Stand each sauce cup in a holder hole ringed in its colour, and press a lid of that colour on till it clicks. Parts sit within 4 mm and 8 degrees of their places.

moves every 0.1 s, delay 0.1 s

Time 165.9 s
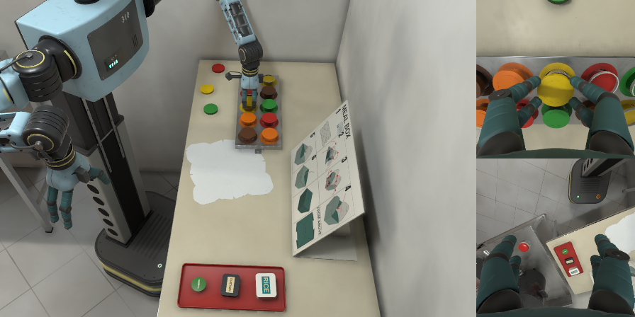C550 R415688381500600500542500591112t519434631i519566631m481566631r481434631e340643388 L511766553500600500503500600041t519528631i519471631m481470631r481529631e476661599

hold
L499500500
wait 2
L500501500t500498500i500503500m500503500r500497500
L500502500t500499500i500499500m500499500r500499500
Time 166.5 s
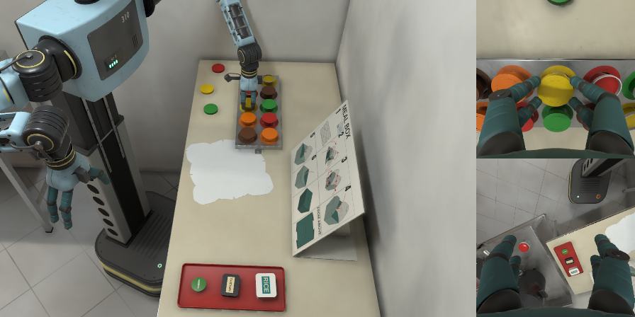C550 R415688381500600500542500591112t519434631i519566631m481566631r481434631e340643388 L511767552500600500503500600041t519528631i519471631m481470631r481529631e477662599

L500504500t500502500i500498500m500498500r500502500
L500505501t500504500i500496500m500496500r500504500
L500505504t500512500i500490500m500490500r500511500
L500504508t500510500
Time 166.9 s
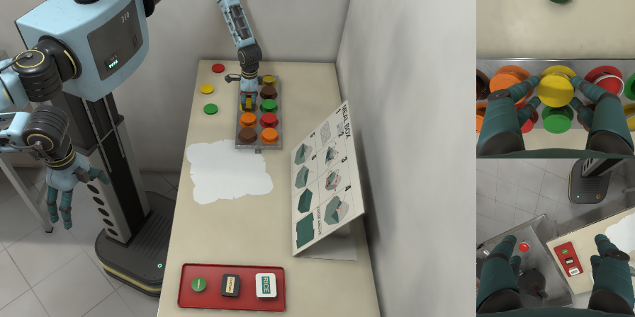C550 R415688381500600500542500591112t519434631i519566631m481566631r481434631e340643388 L511769552500600500503500600045t519530631i519468631m481468631r481531631e477663598

L499502510i500493500m500494500r500507500
L499500509i500497500m500498500
L499496504
L499492498
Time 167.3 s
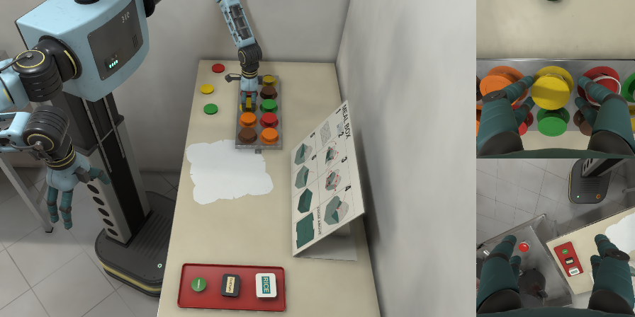C550 R415688381500600500542500591112t519434631i519566631m481566631r481434631e340643388 L511770555500600500503500600063t519540631i519460631m481460631r481540631e476662599

L499486496
L497482499
L486484510
L472488520
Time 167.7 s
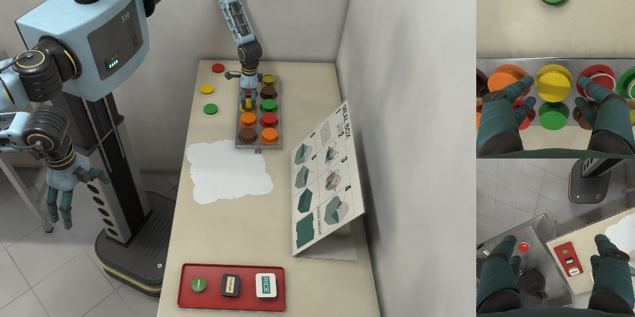C550 R415688381500600500542500591112t519434631i519566631m481566631r481434631e340643388 L511765555500600500503500600064t519540631i519460631m481460631r481540631e475660600

L460494529
L453497533
L451499535
L451500535e477474512
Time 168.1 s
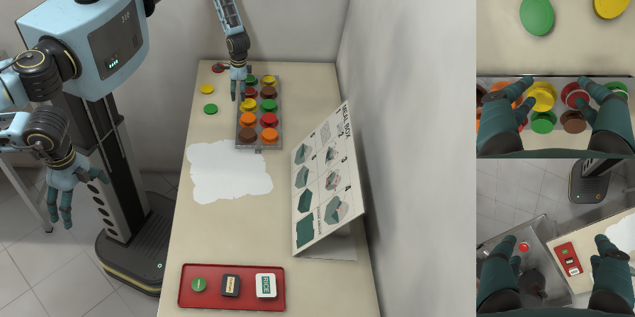C550 R415688381500600500542500591112t519434631i519566631m481566631r481434631e340643388 L499762563501600500503500600064t519540631i519460631m481460631r481540631e468652606

L451500534e476476510
L451501534500499501500
L451504534
L454508533
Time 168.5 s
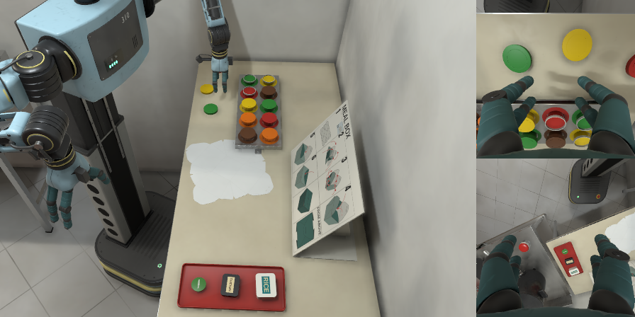C550 R415688381500600500542500591112t519434631i519566631m481566631r481434631e340644388 L481763576501600500502500600064t519540631i519460631m481460631r481540631e460642609

L466514524
L480519514
L492517506
L498512502
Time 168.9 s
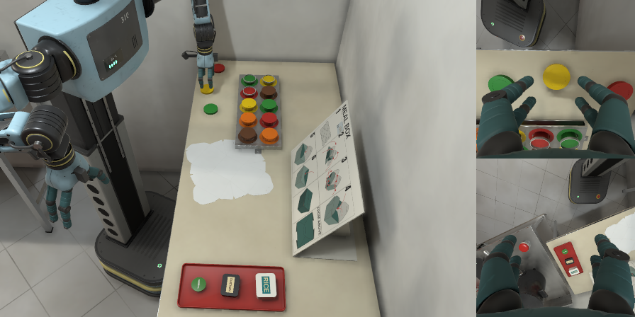C550 R415688382500600500542500591112t519434631i519566631m481566631r481434631e340644388 L468767585500600500502500600064t519540631i519460631m481460631r481540631e458641610

hold
L499502499
hold
hold
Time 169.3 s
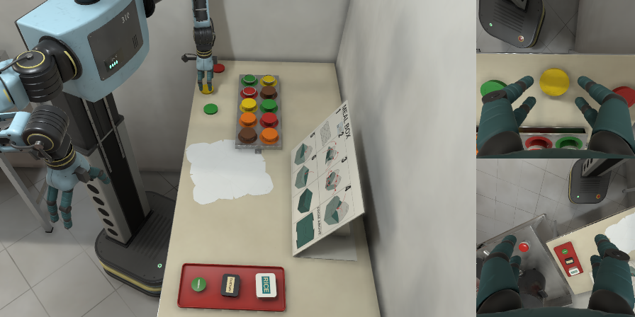C550 R415688381500600500542500591112t519434631i519566631m481566631r481434631e340644388 L467770585500600500502500600064t519540631i519460631m481460631r481540631e459643610

L500500500
hold
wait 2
L501500500
hold
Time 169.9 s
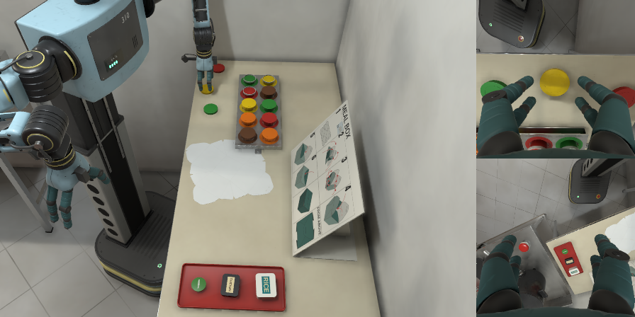C550 R415688381500600500542500591112t519434631i519566631m481566631r481434631e340644388 L467770585500600500502500600064t519540631i519460631m481460631r481540631e459643610

hold
hold
L500510499t500495500i500505500m500505500r500495500
L500519497
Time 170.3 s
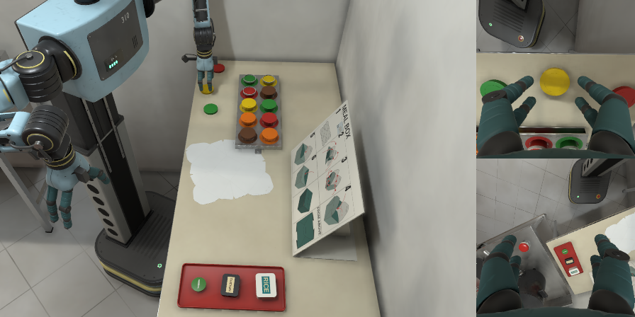C550 R415688381500600500542500591112t519434631i519566631m481566631r481434631e340644388 L468770585500600500502500600064t519540631i519460631m481460631r481540631e459643610

L500521497t500495500i500505500m500505500r500495500
L500516499t500495500i500505500m500505500r500495500
Lt500495500i500505500m500505500r500495500
Lt500495500i500505500m500505500r500495500
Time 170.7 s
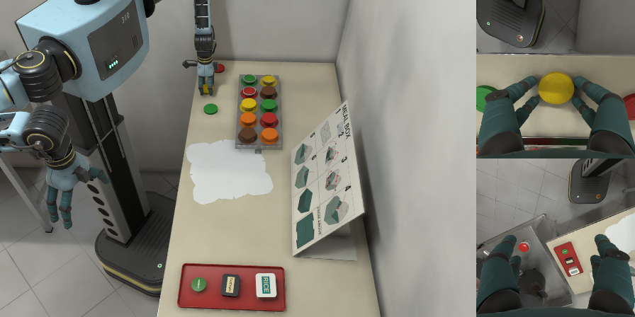C550 R415688382500600500542500591112t519434631i519566631m481566631r481434631e340644388 L468777584500600500502500600052t519533631i519465631m481466631r481534631e463649608

L499500500t500495500i500505500m500505500r500495500
Lt500495500i500505500m500505500r500495500
Lt499500500i500505500m500505500r500495500
Lt500499500i500501500m500501500r500499500
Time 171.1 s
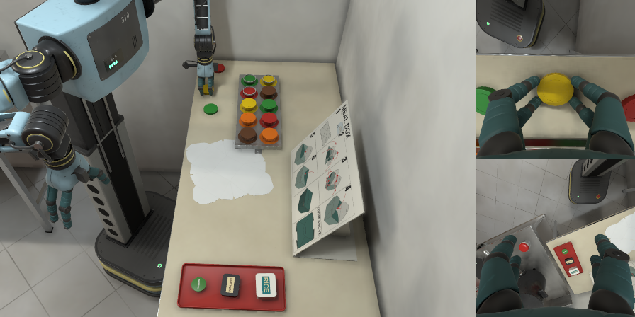C550 R415688381500600500542500591112t519434631i519566631m481566631r481434631e340644388 L468777584500600500502500600044t519529631i519469631m481469631r481530631e463650608

Lt500496499i500506499m500506499r500495499
Lt500494499i500507499m500507499r500493499
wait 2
L500494500
L501486500
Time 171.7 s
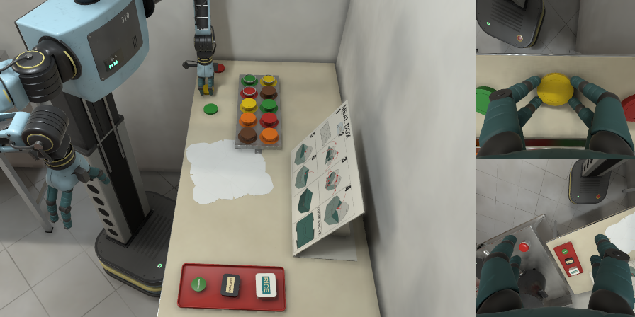C550 R415688381500600500542500591112t519434631i519566631m481566631r481434631e340644388 L468777584500600500502500600042t519529631i519470631m481470631r481529631e463650608

L505469501
L512457502
L529462504
L546476505e496487500
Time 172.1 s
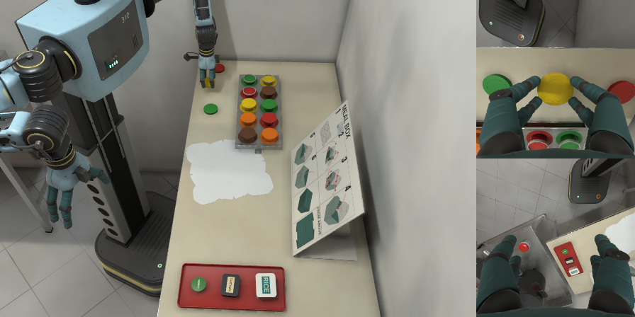C550 R415688382500600500542500591112t519434631i519566631m481566631r481434631e340644388 L471766585500600500502500600042t519529631i519470631m481470631r481529631e459642610

L559490506
L565496507
L566499507
L565500507
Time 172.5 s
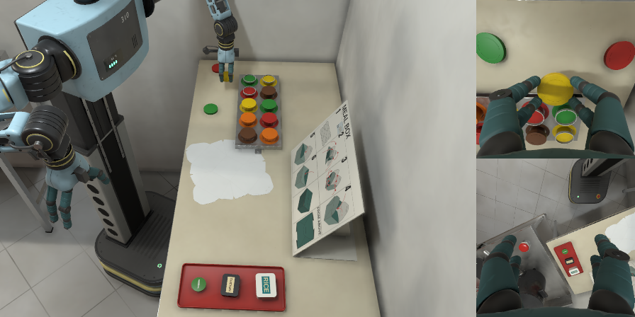C550 R415688381500600500542500591112t519434631i519566631m481566631r481434631e340643388 L492762588500600500502500600042t519529631i519470631m481470631r481529631e459640609

L564499507
L564499507
L564499507
L562500507
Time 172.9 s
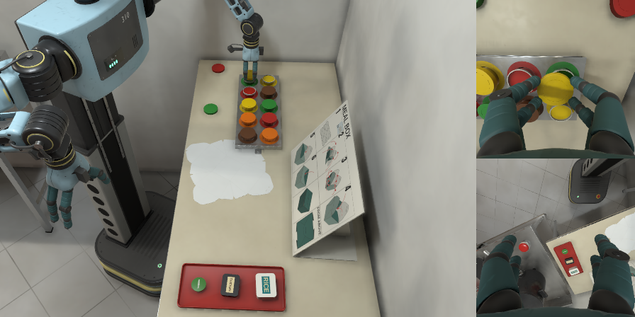C550 R415688382500600500542500591112t519434631i519566631m481566631r481434631e340643388 L515762590499600499502501600042t519529631i519470631m481470631r481529631e466649607

L550501506
L536502504
L522502503
L511502502
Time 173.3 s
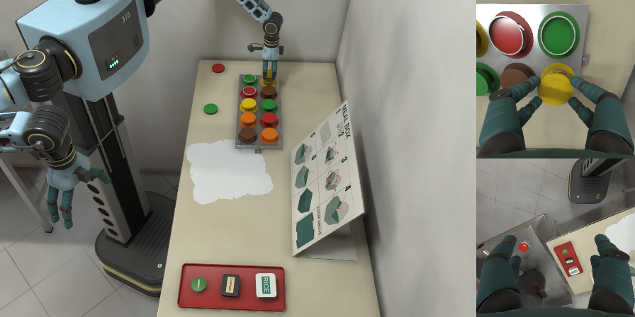C550 R416688381500600500542500591112t519434631i519566631m481566631r481434631e340643388 L533762592499600499502501600042t519529631i519470631m481470631r481529631e474658601

L504501502
hold
hold
hold
hold
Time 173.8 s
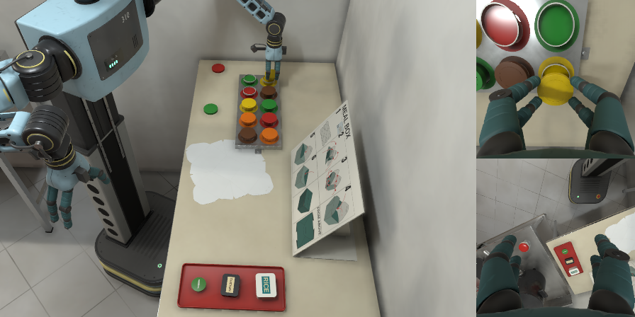C550 R415688381500600500542500591112t519434631i519566631m481566631r481434631e340643388 L535763593500600500502500600042t519529631i519470631m481470631r481529631e476660600

hold
L498499500
L497499500
hold
hold
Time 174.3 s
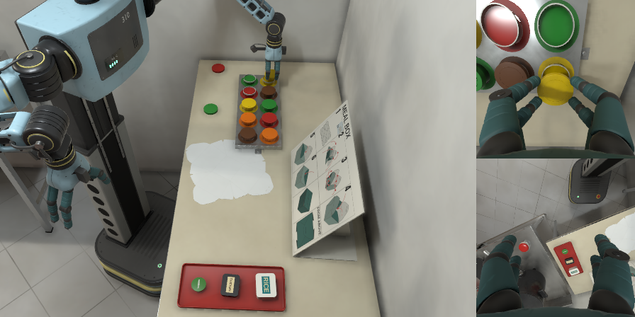C550 R415688381500600500542500591112t519434631i519566631m481566631r481434631e340643388 L535763593500600500502500600042t519529631i519470631m481470631r481529631e476660600

L499499500
hold
L498500500
L493506498
L489511497
L490511497
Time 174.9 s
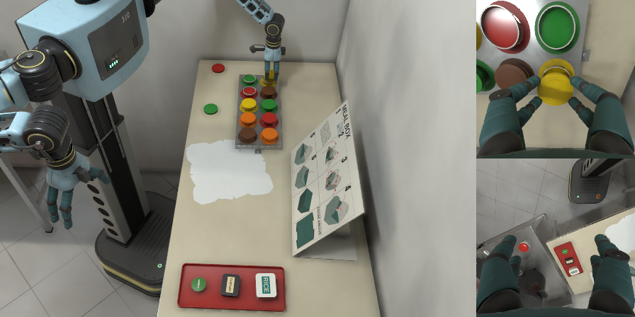C550 R415688381500600500542500591112t519434631i519566631m481566631r481434631e340643388 L534764592500600500502500600042t519529631i519470631m481470631r481529631e475660600

L494508499
hold
hold
L499500500
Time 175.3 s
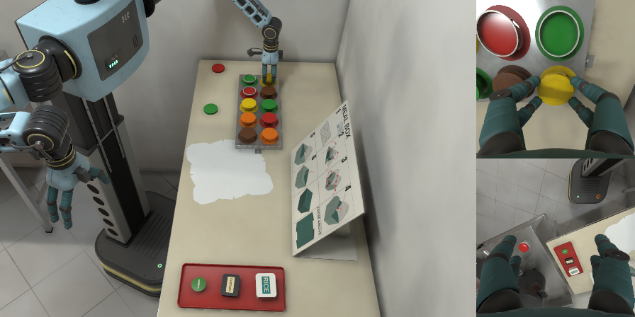C550 R415688381500600500542500591112t519434631i519566631m481566631r481434631e340643388 L532767592500600500502500600042t519529631i519470631m481470631r481529631e475661600

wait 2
L500500500t500497500i500505499m500505499r500496499
L500501500t500499500i500502500m500502500r500499500
L500504500t500501500i500499500m500499500r500501500
L499506501t500503500i500497500m500497500r500503500
L499506504t500505500i500495500m500495500r500505500
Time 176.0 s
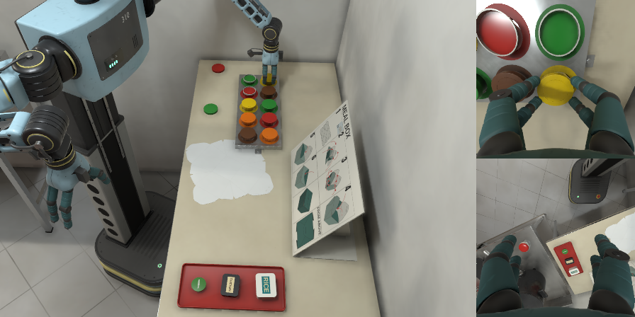C550 R415688381500600500542500591112t519434631i519566631m481566631r481434631e340643388 L532768592500600500502500600044t519530631i519469631m481470631r481530631e476662599

L500504507t500511500i500489500m500489500r500512500
L500502509t500509500i500492500m500491500r500510500
L499499509t500505500m500494500r500506500
L499496503m500499500
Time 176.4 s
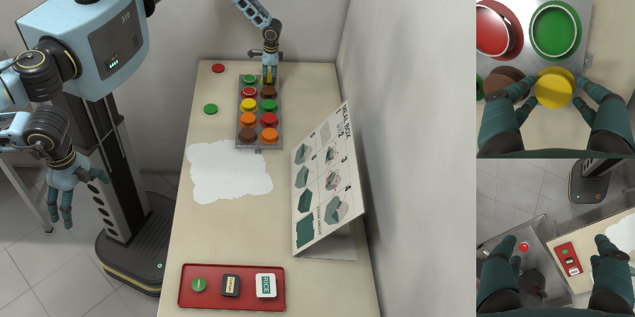C550 R415688382500600500542500591112t519434631i519566631m481566631r481434631e340643388 L532770594500600500502500600061t519539631i519461632m481461632r481538631e476663599

L499492498
L499486496
L497482499
L484483507
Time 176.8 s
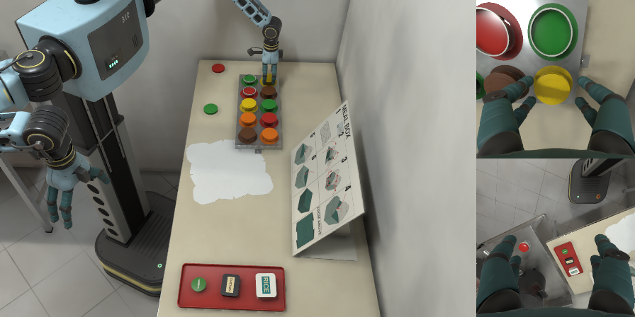C550 R415688381500600500542500591112t519434631i519566631m481566631r481434631e340643388 L532767594500600500502500600064t519540631i519460631m481460632r481540631e475661600

L469488515
L456493521
L451497524
L449499524
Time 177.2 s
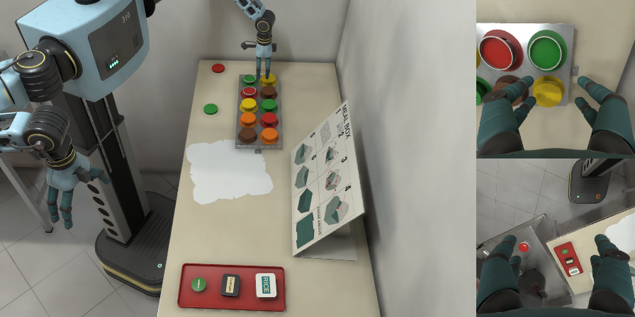C550 R415688381500600500542500591112t519434631i519566631m481566631r481434631e340643388 L523763598501600500502500600064t519540631i519460631m481460632r481540631e470653605

L450499524
L450499524e481478508
L450499524
L449500524
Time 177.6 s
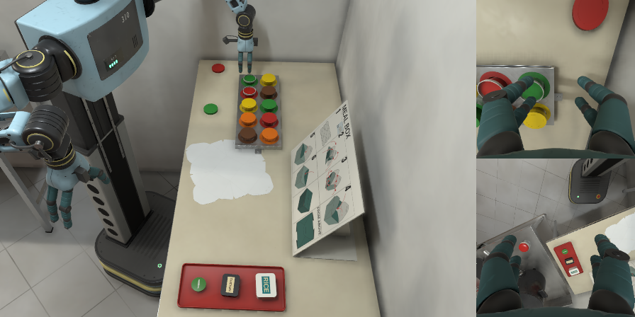C550 R415688382500600500542500591112t519434631i519566631m481566631r481434631e340643388 L505762607501600500502500600064t519540631i519460631m481460632r481540631e463644608

L449501524
L450504522
L453508520
L466514514
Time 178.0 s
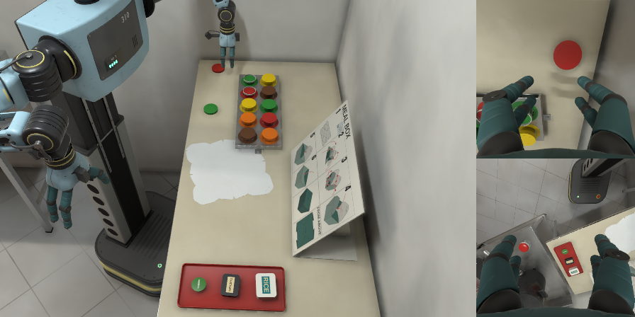C550 R415688382500600500542500591112t519434631i519566631m481566631r481434631e340644388 L487763615501600500502500600064t519540631i519460631m481460632r481540631e457638610

L480518509
L492517505
L498512504
hold
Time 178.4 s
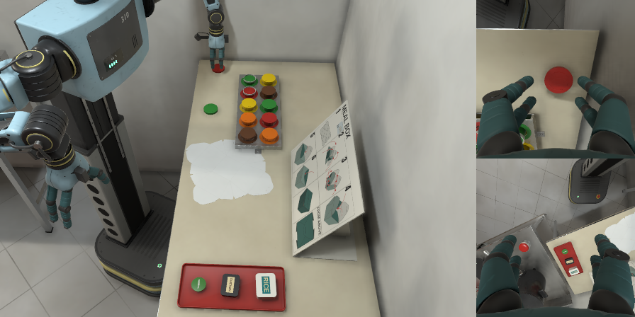C550 R415688382500600500542500591112t519434631i519566631m481566631r481434631e340644388 L478769619500600500502500600064t519540631i519460631m481460632r481540631e457641610

hold
hold
hold
L499510501t500495500i500504500m500504500r500495500
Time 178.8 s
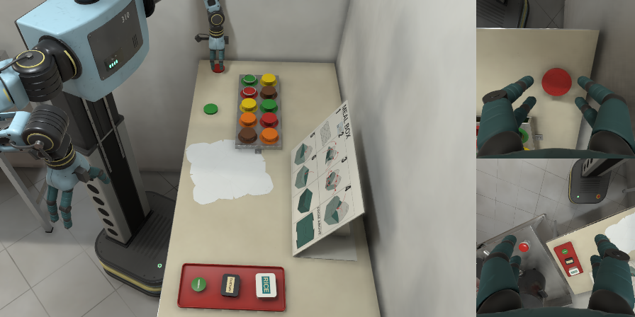C550 R415688382500600500542500591112t519434631i519566631m481566631r481434631e340644388 L478770620500600500502500600064t519540631i519460631m481460632r481540631e458642610

L500520502
L501522501t500495500i500504500
L501516501500501500500t500495500i500505500m500504500r500495500
Lt500495500i500505500m500505500r500495500
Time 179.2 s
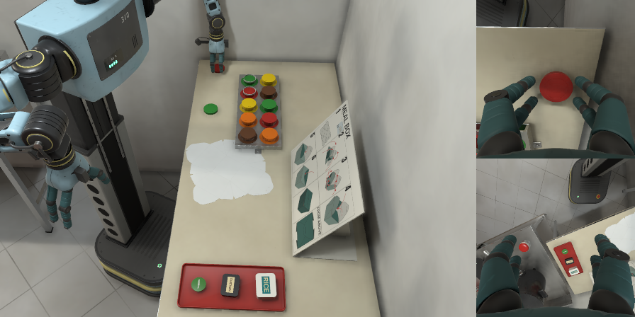C550 R415688382500600500542500591112t519434631i519566631m481566631r481434631e340644388 L478775620500600500502500600056t519535631i519463631m481463632r481536631e460647609

L499503500t500495500i500505500r500495500
Lt500495500i500505500m500505500r500495500
Lt500495500i500505500m500505500r500495500
Lt500495500i500506500m500505500r500495500
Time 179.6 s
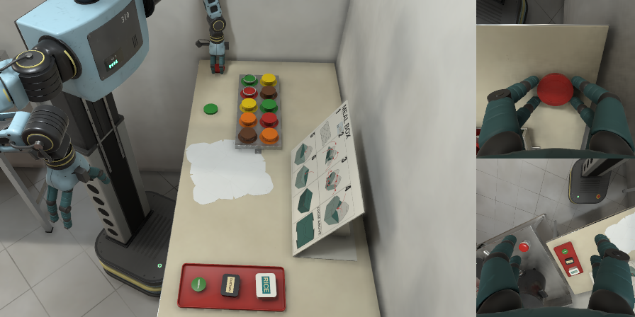C550 R415688381500600500542500591112t519434631i519566631m481566631r481434631e340643388 L478777621500600500503500600046t519530631i519468631m481467632r481532631e461649609

Lt499500500i500502500m500501500r500495500
Lt500497499i500504499m500505499r500496499
Lt500495498i500508498m500509498r500493498
Lt500495499
L500499500m500508498
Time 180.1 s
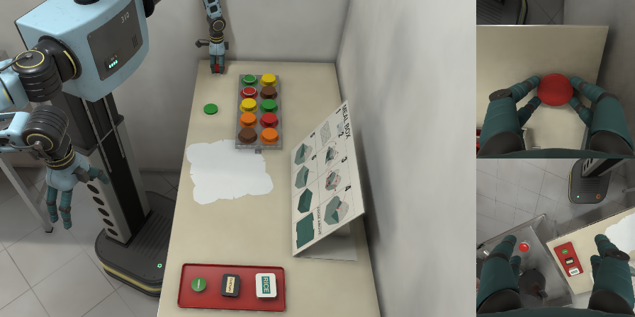C550 R415688381500600500542500591112t519434631i519566631m481566631r481434631e340644388 L478777621500600500503500600042t519528631i519470631m481469631r481529631e461649609

L500494500i500506499
L500486500m500507499
L501470498
L505458493
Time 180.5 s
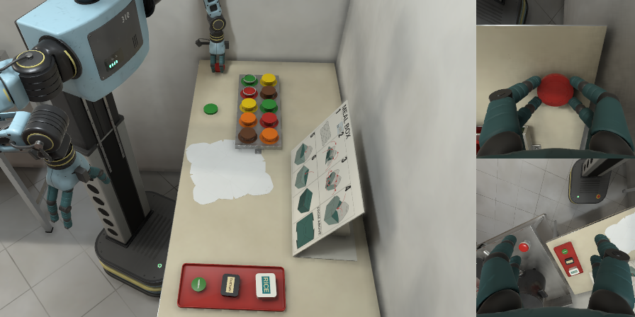C550 R415688382500600500542500591112t519434631i519566631m481566631r481434631e340644388 L478775621500600500503500600041t519528631i519471631m481470631r481529631e460647609

L514462480
L524474467
L532488457
L535495454
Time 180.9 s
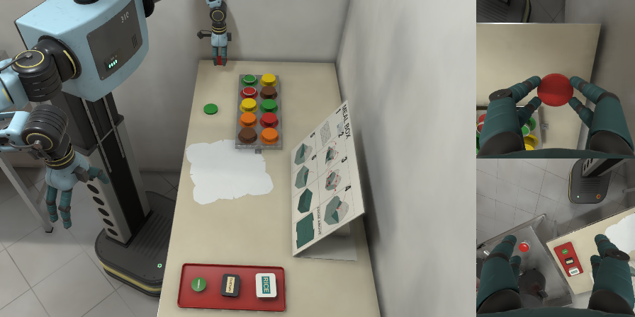C550 R415688382500600500542500591112t519434631i519566631m481566631r481434631e340644388 L482763615500600500503500600041t519528631i519471631m481469631r481529631e457636610

L535499453
L535500454
L534500454
L534499454
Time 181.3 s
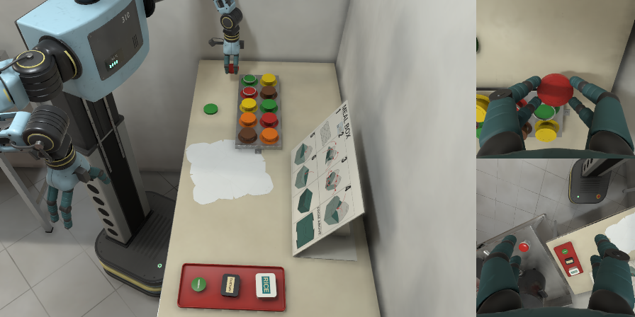C550 R415688382500600500542500591112t519434631i519566631m481566631r481434631e340644388 L495762598500600500503500600041t519528631i519471631m481469631r481529631e461639608

L534499453
L533500455
L528501462
L521501472
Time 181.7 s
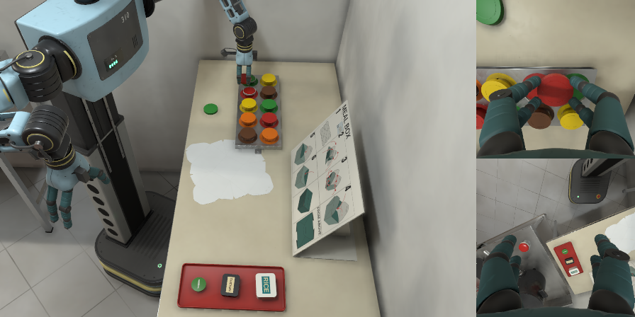C550 R415688381500600500542500591112t519434631i519566631m481566631r481434631e340644388 L508762582499600500503500600041t519528631i519471631m481469631r481529631e467648607

L513501483
L506502490
hold
hold
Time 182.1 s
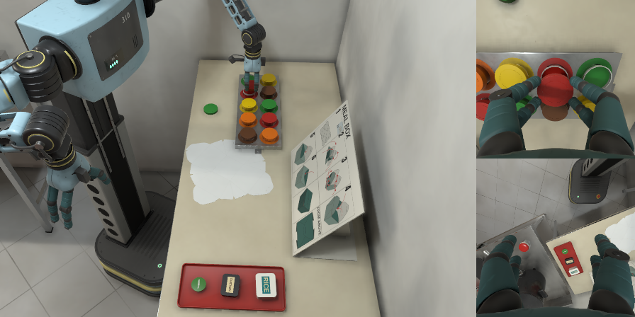C550 R415688381500600500542500591112t519434631i519566631m481566631r481434631e340644388 L514763573500600500503500600041t519528631i519471631m481469631r481529631e470654604

hold
L494506499
L489512497
L490512497
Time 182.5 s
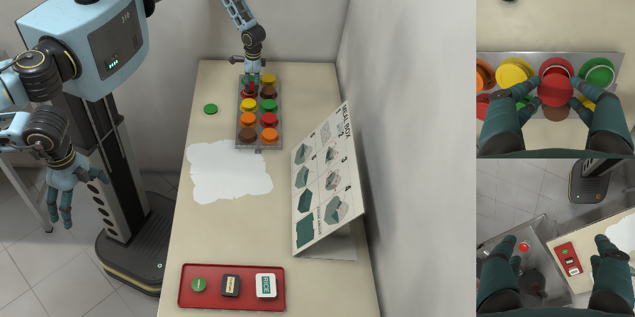C550 R415688381500600500542500591112t519434631i519566631m481566631r481434631e340644388 L514763573500600500503500600041t519528631i519471631m481469631r481529631e470654604

L494508498
L498504501
hold
hold
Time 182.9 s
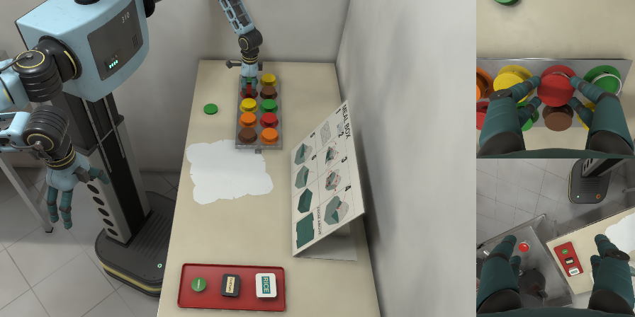C550 R415688381500600500542500591112t519434631i519566631m481566631r481434631e340644388 L512767572500600500503500600041t519528631i519471631m481469631r481529631e471656604

hold
L499501500t500497499i500505499m500505499r500495499
L500502500t500499500i500502500m500502500r500498500
L500504500t500501500i500499500m500499500r500501500
L500505500t500503500i500497500m500497500r500503500
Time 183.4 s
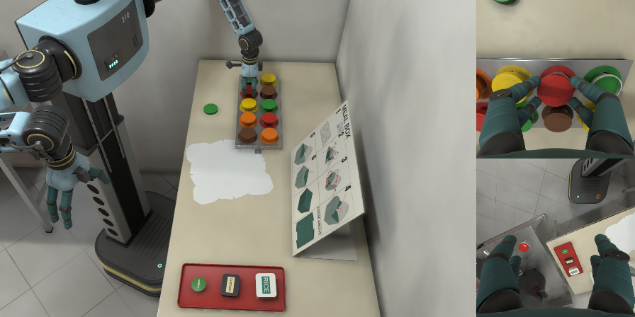C550 R415688381500600500542500591112t519434631i519566631m481566631r481434631e340644388 L512768572500600500503500600041t519528631i519471631m481469631r481529631e471656604

L500506503t500505500i500495500m500495500r500505500
L500504507t500512500i500489500m500489500r500512500
L500502510t500510500i500491500m500492500r500509500
L499500510t500506500i500494500m500496500r500506500
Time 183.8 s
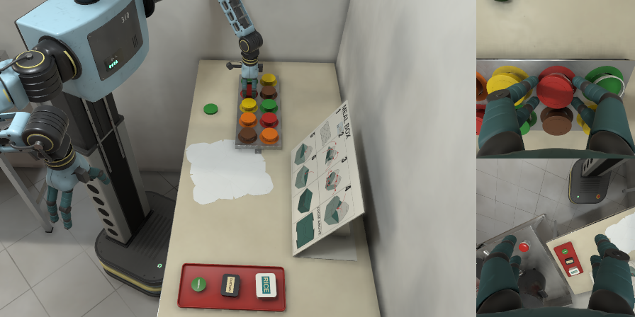C550 R415688381500600500542500591112t519434631i519566631m481566631r481434631e340644388 L512769573500600500503500600052t519534631i519466631m481464631r481534631e471657603

L499496504
L499492498
L499486496
L497482497
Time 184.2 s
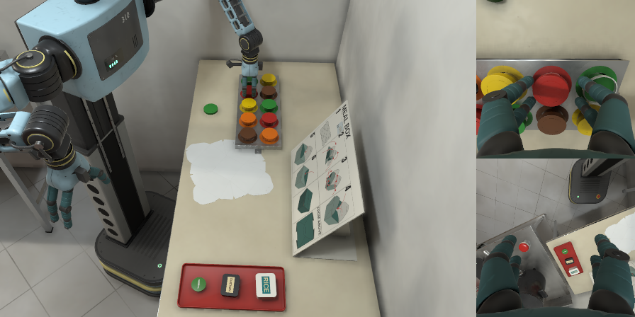C550 R415688382500600500542500591112t519434631i519566631m481566631r481434631e340644388 L512768575500600500503500600064t519540631i519460631m481460631r481540631e471656604

L485483492
L470488485
L455494478
L448497474
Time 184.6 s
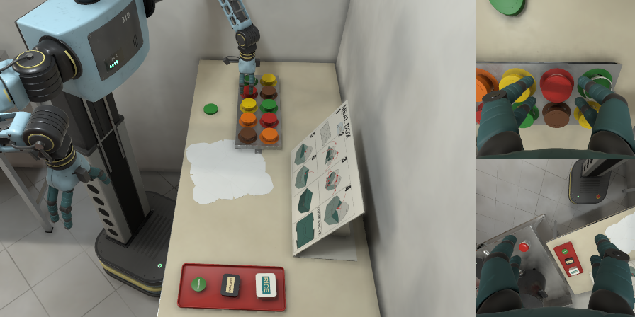C550 R415688381500600500542500591112t519434631i519566631m481566631r481434631e340644388 L507763572500600500503500600064t519540631i519460631m481460631r481540631e468651606

L444499472
L444500471
L444504472
L448508473
